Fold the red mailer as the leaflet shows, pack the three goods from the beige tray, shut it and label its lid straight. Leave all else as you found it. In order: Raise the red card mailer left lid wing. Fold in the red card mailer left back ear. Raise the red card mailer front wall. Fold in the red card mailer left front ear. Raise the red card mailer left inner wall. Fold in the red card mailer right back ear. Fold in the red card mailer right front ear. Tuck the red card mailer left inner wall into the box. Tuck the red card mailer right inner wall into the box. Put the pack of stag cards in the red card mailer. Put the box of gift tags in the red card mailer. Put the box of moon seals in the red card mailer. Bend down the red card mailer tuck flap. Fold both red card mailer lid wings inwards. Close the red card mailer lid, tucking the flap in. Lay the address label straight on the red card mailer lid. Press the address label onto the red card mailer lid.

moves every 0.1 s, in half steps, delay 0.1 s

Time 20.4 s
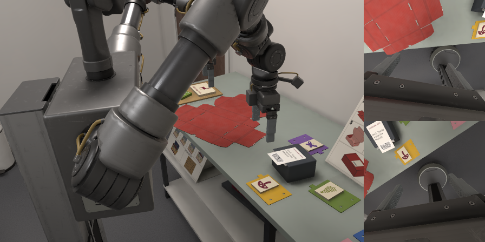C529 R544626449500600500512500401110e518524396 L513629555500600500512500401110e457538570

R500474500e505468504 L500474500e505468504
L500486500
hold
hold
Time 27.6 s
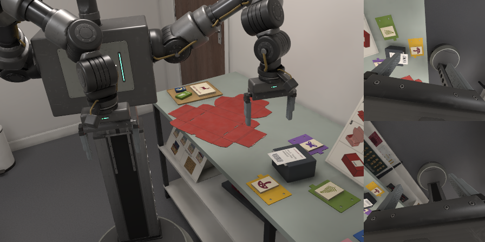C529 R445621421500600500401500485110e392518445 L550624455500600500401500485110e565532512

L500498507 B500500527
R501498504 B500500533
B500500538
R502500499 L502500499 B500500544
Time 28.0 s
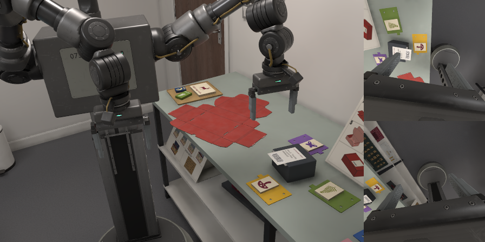C529 R453620424500600500402500478110e398518444 L555624465500600500402500478110e566532522

B500500549
B500500555
B500500559
R501500502 L499500503 B500500563
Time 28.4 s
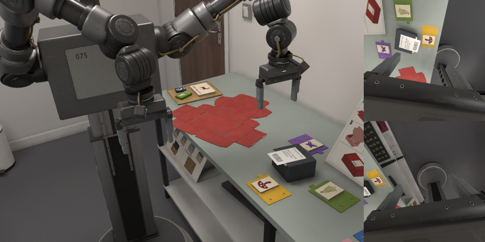C529 R468621429500600500406500465110e411518442 L563624484500600500406500465110e566532543

B500500567
L498500501 B500500572
R498500501 B500500576
B500500579
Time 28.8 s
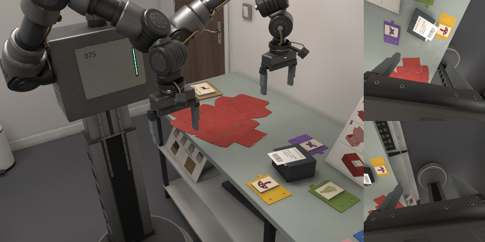C529 R487621441500600500414500448110e428518442 L570624513500600500415500448110e561532571

B500500583
B500500584
L498498501 B500500586
B500500588
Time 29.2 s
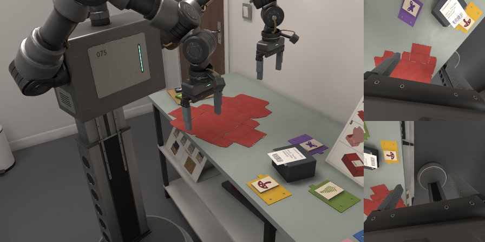C529 R506621459500600500429500430110e448518447 L570624549500600500429500430110e548532603

B500500589
B500500590
B500500591
B500500593
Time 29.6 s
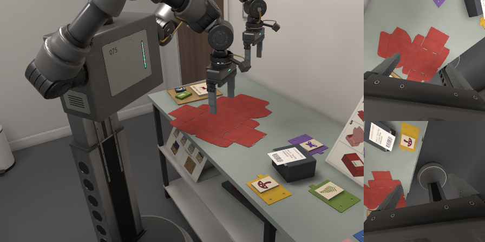C529 R521621483500600500448500414110e469518457 L561624586500600500449500414110e526532633

B500500592
B500500592
B500500589
B500500588
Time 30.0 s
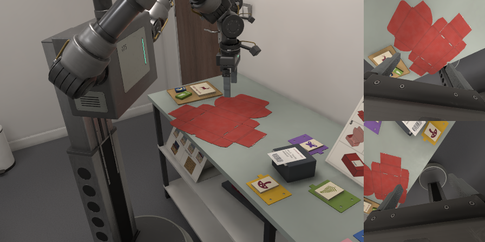C529 R530621512500600500472500404110e486518473 L542624622500600500473500404110e496532658

B500500587
B500500584
B500500581
B500500578
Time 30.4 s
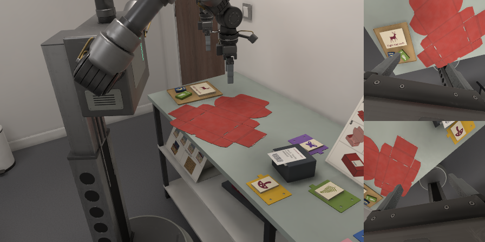C529 R532621540500600500497500400110e499518492 L516624649500600500497500400110e463532673

B500500575
B500500572
B500500567
B500500563
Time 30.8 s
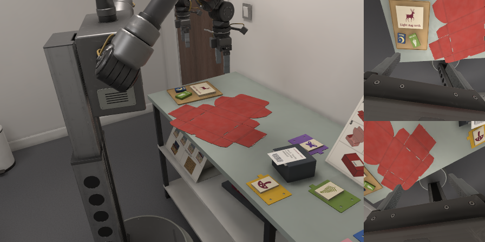C529 R527621564500600500518500402110e505518510 L489624667500600500518500402110e432532680

L502500499 B500500558
B500500552
B500500548
B500500543
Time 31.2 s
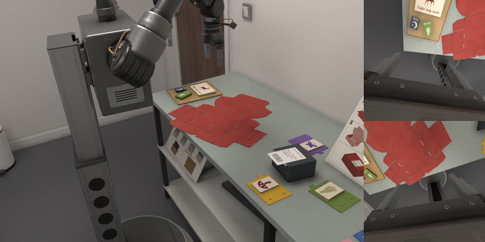C529 R520621582500600500535500406110e508518525 L465624678500600500535500406110e407532680

L501498497 B500500537
B500500530
L503498498 B500500524
R503500498 L503500498 B500500519
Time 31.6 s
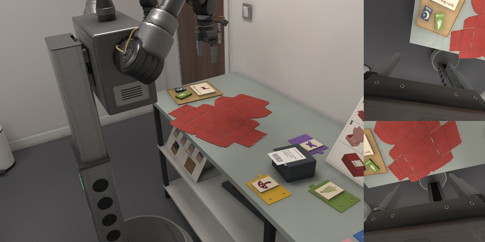C529 R514621593500600500545500410110e508518535 L449624682500600500545500411110e391532678

B500500513
R502500496 L502500499 B500500507
R501500497
hold
